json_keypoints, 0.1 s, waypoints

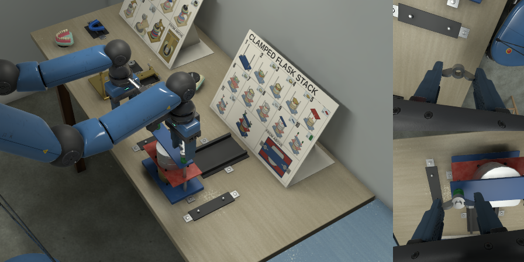R 623 -106 1015, 0 0 -100, -26 96 0, 48. L 538 166 951, 0 0 -100, -96 -26 0, 49. Base. Camera 258 -1112 2174, 26 65 -71, 92 -38 -1
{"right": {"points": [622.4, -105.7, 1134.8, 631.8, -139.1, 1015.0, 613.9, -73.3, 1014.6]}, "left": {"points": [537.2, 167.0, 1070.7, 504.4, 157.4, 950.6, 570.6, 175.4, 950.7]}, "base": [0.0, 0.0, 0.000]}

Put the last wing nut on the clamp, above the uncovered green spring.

{"right": {"points": [624.1, -106.1, 1135.1, 633.7, -146.1, 1015.0, 613.4, -66.4, 1015.1]}, "left": {"points": [536.7, 166.3, 1070.8, 508.5, 158.0, 950.7, 565.5, 173.5, 950.8]}, "base": [0.4, 0.1, 0.000]}
